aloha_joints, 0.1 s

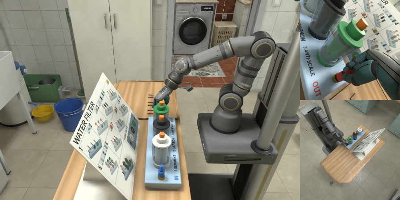R joints 17 -21 11 139 45 37 -65, 378 50 85, 2 3 -100, 87 48 3, 3, tips 12 31 104, 20 46 105, 5 48 105. Torso joints 458. Base. Camera 408 883 684, 2 -84 -55, -100 -2 0
[0.294, -0.370, 0.188, 2.425, 0.779, 0.650, -1.131, 0.04, 0.012, 0.031, 0.104, 0.020, 0.046, 0.105, 0.005, 0.048, 0.105, 0.458, 0.000, 0.000, 0.000]

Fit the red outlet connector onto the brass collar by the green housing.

[0.281, -0.347, 0.180, 2.446, 0.805, 0.616, -1.169, 0.00, 0.013, 0.043, 0.100, 0.018, 0.040, 0.102, 0.005, 0.043, 0.102, 0.457, 0.000, 0.000, 0.000]
